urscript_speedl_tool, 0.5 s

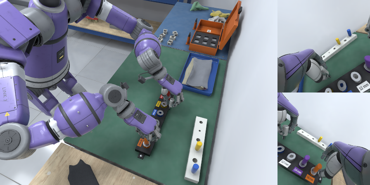R 29 629 375, 7 100 -1, 92 -7 -39, 34, tips 15 22 124, 24 71 125, 7 72 126, -10 40 66. L 140 639 538, 6 100 -3, -92 7 39, 12, tips 15 -34 124, 23 -60 125, 6 -62 125, -10 -43 56. Base. Camera 731, 0 73 68, 100 0 0

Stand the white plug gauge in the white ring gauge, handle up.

speedl(in_tool([-0.031, 0.045, -0.001, -0.01, -0.03, 0.00]), a=5) # right
rq_move(164) # right
set_thumb([0.000, 0.000, 0.000]) # right
set_index([0.000, 0.000, 0.000]) # right
set_middle([0.000, 0.000, 0.000]) # right
set_ring([0.000, 0.000, 0.000]) # right
speedl(in_tool([0.005, 0.002, -0.002, 0.00, 0.00, 0.00]), a=5) # left
rq_move(255) # left
set_thumb([0.000, 0.000, 0.000]) # left
set_index([0.000, 0.000, 0.000]) # left
set_middle([0.000, 0.000, 0.000]) # left
set_ring([0.000, 0.000, 0.000]) # left
set_base([0.000, 0.000, 0.000])
